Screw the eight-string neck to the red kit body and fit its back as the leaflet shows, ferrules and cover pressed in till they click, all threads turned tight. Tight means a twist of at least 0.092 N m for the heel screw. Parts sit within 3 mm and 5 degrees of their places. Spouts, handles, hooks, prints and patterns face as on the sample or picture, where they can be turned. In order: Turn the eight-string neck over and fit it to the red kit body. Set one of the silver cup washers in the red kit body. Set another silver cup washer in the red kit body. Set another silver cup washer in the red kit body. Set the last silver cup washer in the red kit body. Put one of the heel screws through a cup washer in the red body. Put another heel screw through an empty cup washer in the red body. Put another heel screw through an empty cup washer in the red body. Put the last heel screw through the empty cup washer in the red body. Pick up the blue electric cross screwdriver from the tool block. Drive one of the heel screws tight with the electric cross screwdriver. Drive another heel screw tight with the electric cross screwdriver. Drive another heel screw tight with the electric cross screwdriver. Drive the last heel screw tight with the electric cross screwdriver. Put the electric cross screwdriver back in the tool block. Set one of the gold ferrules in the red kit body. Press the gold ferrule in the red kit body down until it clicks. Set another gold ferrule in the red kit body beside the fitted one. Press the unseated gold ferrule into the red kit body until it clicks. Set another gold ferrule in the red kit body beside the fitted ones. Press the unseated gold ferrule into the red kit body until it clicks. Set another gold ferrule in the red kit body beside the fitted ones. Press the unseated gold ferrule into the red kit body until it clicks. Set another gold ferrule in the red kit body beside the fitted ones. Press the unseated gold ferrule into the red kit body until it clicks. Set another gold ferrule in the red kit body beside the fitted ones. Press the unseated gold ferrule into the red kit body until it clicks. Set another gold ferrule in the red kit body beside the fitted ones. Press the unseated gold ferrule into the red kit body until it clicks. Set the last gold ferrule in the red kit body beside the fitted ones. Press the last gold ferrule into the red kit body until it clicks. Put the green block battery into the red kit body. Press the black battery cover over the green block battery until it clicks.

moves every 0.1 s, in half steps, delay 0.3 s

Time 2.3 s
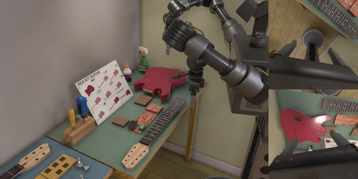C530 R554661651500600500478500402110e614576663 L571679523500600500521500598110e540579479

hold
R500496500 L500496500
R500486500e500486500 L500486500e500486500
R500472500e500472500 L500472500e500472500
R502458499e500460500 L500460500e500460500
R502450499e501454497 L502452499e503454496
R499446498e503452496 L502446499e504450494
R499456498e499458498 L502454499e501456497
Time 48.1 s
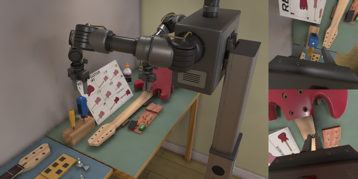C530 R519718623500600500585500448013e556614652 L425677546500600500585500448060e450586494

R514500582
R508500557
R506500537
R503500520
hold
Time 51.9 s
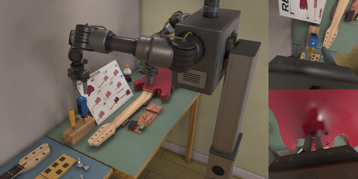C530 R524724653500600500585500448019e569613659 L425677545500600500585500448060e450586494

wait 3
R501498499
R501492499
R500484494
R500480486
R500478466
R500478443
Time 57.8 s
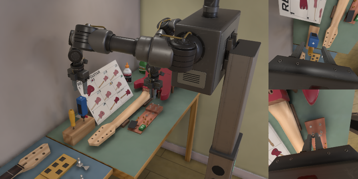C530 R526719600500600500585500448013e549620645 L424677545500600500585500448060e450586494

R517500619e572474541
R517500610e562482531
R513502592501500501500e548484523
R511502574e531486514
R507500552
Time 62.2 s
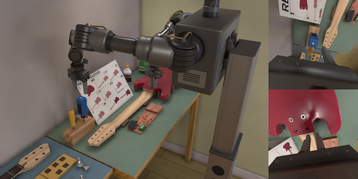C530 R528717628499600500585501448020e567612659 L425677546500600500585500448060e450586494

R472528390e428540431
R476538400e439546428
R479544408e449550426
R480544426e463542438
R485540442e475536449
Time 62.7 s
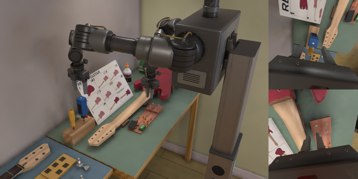C530 R520721598500600500585501448020e546620643 L425677545500600500585500448060e450586494

R490530462e485526465
R496522476e492518477
R497510489
hold
hold
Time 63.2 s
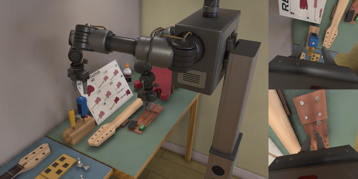C530 R516731579500600500585500448020e537631627 L424677545500600500585500448060e450586494

hold
R501506501
R501512501
R501518501
R500522500
R500524500
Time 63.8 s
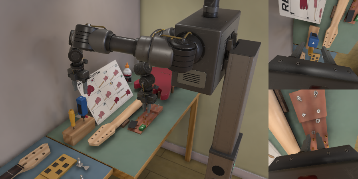C530 R515733578500600500585500448020e537632626 L425677545500600500585500448060e450586494

R501520499
R501514499
R500508500
R500504500
hold
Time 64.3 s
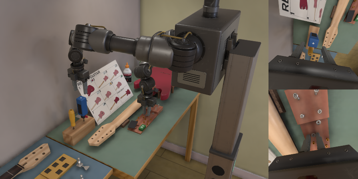C530 R516739578500600500585500448020e538635624 L425677545500600500585500448060e450586494

hold
R500500500499500499480
hold
hold
hold
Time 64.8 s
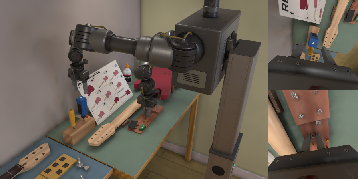C530 R516740578500600500585500448020e538636624 L425677545500600500585500448060e450586494

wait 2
R501492501
R501484501
R500472506
R500462511
R501448527
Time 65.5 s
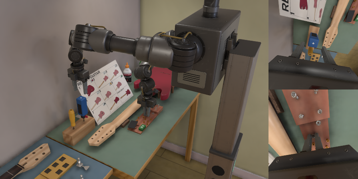C530 R516739578500600500585500448012e538636624 L425677545500600500585500448060e450586494

R503440542e507448544
R503440565
R504446583500500500500
R505458605
R505470616
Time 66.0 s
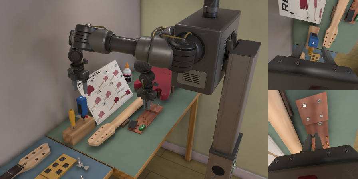C530 R516728583500600500585500448012e539628631 L424677545500600500585500448060e450586494

R505484624e562462562
R505494627e562470554
R505500627e559476545
R504500620e548480534
R504500600e535484524
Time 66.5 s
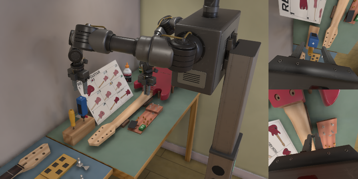C530 R517718610500600499585500448012e551616648 L425677546500600500585500448060e450586494

R504502581
R503500557
R500500537
R500500517
R500500506
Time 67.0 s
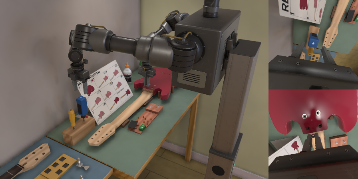C530 R518719639500600499585500448012e563611657 L425677546500600500585500448060e450586494

hold
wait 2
R501506499
R501514499
R499522499
R499524499
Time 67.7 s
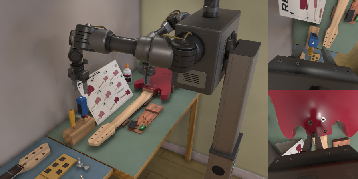C530 R518719644500600500585500448012e564611658 L425677545500600500585500448060e450586494

R501518499
R500510500
hold
hold
hold
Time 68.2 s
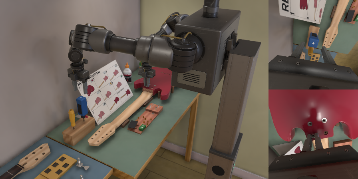C530 R518723644500600500585500448012e564614656 L425677546500600500585500448060e450586494

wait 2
R501500499500500500510
R501500499500500500508
hold
R500500500
hold
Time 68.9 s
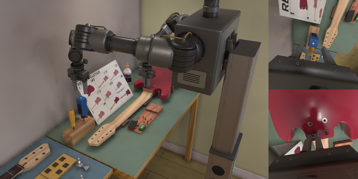C530 R518724643500600500585500448021e563614656 L425677545500600500585500448060e450586494

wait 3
R500496500
R500492500
R500486494
R503480486
R503478469
R506480449
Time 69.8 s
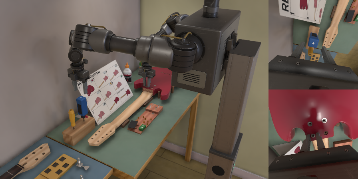C530 R518723644500600500585500448020e564614656 L425677546500600500585500448060e450586494

R509484426e484494493
R512488407
R513496388
R514504378
R516516377
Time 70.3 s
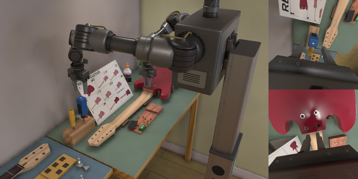C530 R519718633500600500585500448020e563612656 L425677546500600500585500448060e450586494

R514526381e442538448
R513538391
R512544401
R512546421
R509544438
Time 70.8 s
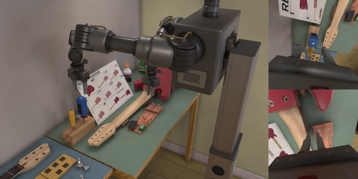C530 R523721603500600500585500448020e551619647 L425677545500600500585500448060e450586494

R506534458
R503522472
R501510487
hold
hold
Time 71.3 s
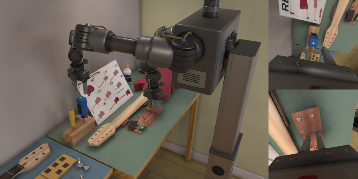C530 R525732584500600500585500448020e543631634 L425677545500600500585500448060e450586494

R501504501
R500510500
R500516500
R500520500
R501522501
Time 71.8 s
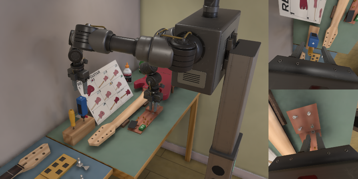C530 R526734582500600500585500448020e543633633 L425677545500600500585500448060e450586494

R503522500
R500516500
R500510500
hold
hold
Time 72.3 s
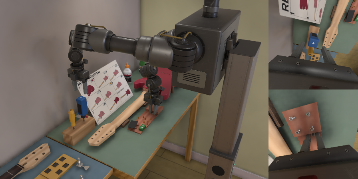C530 R526739582500600500585500448020e544636632 L425677545500600500585500448060e450586494

R500500500500502500480
hold
R500500500500500500500
hold
hold
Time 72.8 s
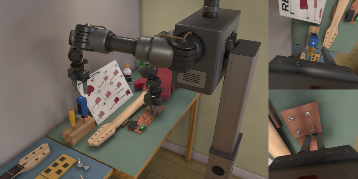C530 R526740582500600500585500447016e544637631 L425677545500600500585500448060e450586494

hold
R500494500
R501484501
R501470504
R501460513e494468517
R500446528
R501438547
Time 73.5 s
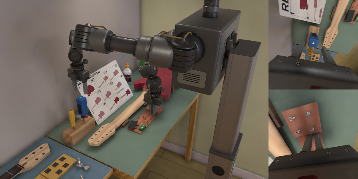C530 R526738582500600500585500448013e544636632 L425677545500600500585500448060e450586494

R503438571
R504446589
R504460609
R505474622e566450564
R504486626
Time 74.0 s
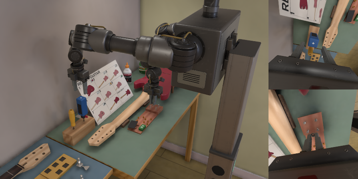C530 R526725592500600500585500448013e547625641 L424677545500600500585500448060e450586494

R503496619
R503500605501500501500
R503500585
R500500559
R501500538
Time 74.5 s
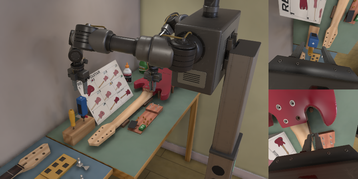C530 R527718622500600499585499448013e564614656 L425677546500600500585500448060e450586494

R501500518
R500500506
hold
hold
hold
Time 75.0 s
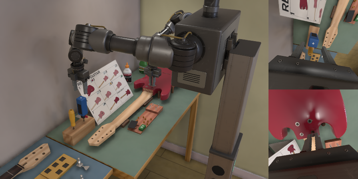C530 R527718637500600500585500448013e570612660 L425677546500600500585500448060e450586494

R500506500
R500514500
R500522500
R500522500
R500518500
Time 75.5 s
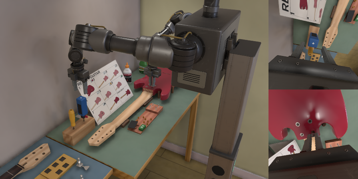C530 R527719637500600500585500448013e570612660 L425677545500600500585500448060e450586494

R501510499
hold
hold
hold
hold
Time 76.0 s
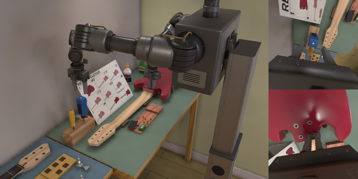C530 R527723637500600500585501448013e570615659 L425677545500600500585500448060e450586494

hold
R500500500500500500510
R500500500500500500507
hold
hold
hold
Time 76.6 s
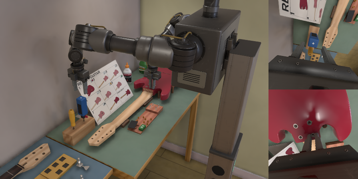C530 R527724637500600500585500448017e570615659 L425677545500600500585500448060e450586494

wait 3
R500496500e494492500
R499490499
R500484492
R506482483
R509480466
